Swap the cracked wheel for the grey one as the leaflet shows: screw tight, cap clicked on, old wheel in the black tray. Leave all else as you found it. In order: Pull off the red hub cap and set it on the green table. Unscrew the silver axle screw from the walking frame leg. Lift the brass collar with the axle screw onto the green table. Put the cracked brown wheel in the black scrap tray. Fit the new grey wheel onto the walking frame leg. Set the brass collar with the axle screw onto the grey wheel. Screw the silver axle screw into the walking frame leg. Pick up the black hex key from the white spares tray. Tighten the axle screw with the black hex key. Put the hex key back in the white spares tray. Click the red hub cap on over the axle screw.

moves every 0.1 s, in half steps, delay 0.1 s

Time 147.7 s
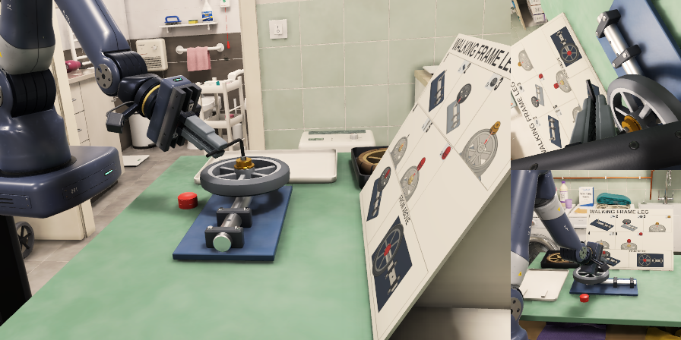C517 R487548432570548447461588528004e411446487

R484502512501520501500
R485502514501520501500
R485502514501518501500
R484502515501518501500
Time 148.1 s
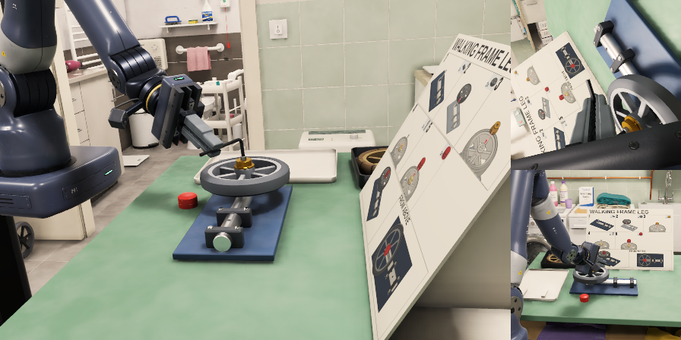C517 R485548434561548436466588534004e413446491

R484502515501520501500
R485502516501520501500
R485502516501520501500
R485502516501520501500
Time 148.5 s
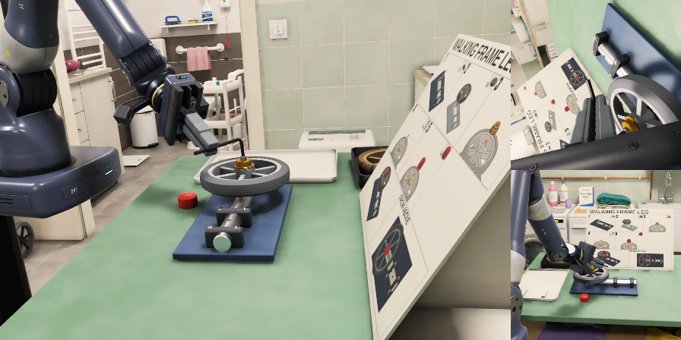C517 R483548435550548428472588538004e416447494

R487502518501520501500
R487502518501520501500
R488502519501520501500
R486502521501520501500
